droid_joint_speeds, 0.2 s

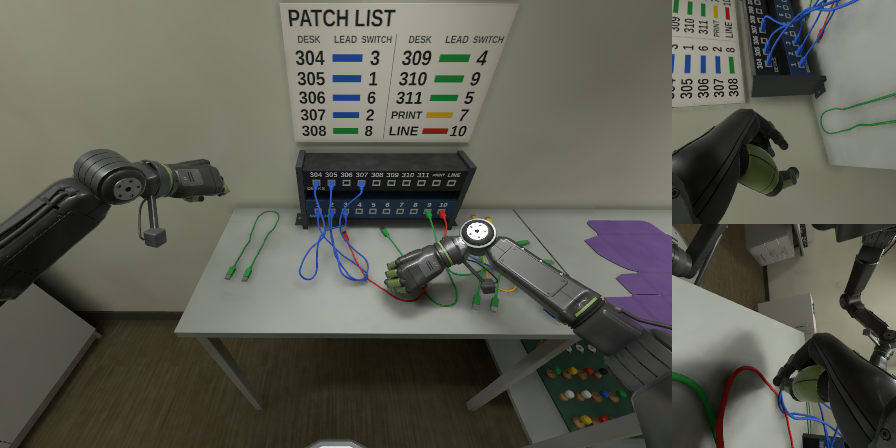R joints 47 46 -54 87 117 -72 -122, 466 -131 833, 35 52 -78, -69 70 16, 0, tips 9 48 123, 19 46 124, 6 46 64, -10 43 57, -22 42 52. L joints 61 60 -47 104 62 -56 -39, 594 298 1005, 63 32 -71, -46 89 -1, 15, tips 15 -26 124, 15 -68 125, 7 -43 74, -10 -40 66, -22 -39 59. Torso joints 374. Base. Head 0 42. Camera 107 0 1350, 75 0 -67, 0 -100 0

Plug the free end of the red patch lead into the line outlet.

[-0.23, 0.39, 0.11, 0.55, -0.23, 0.68, 0.50, 0.92, -0.003, -0.090, 0.015, -0.010, 0.086, 0.019, 0.000, -0.005, 0.023, 0.000, -0.003, 0.010, 0.000, -0.002, 0.011, 0.00, 0.00, 0.00, 0.00, 0.00, 0.00, 0.00, 0.84, 0.000, 0.000, 0.000, 0.000, 0.000, 0.000, 0.000, 0.000, 0.000, 0.000, 0.000, 0.000, 0.000, 0.000, 0.000, 0.000, 0.000, 0.000, 0.00, 0.00, 0.00]
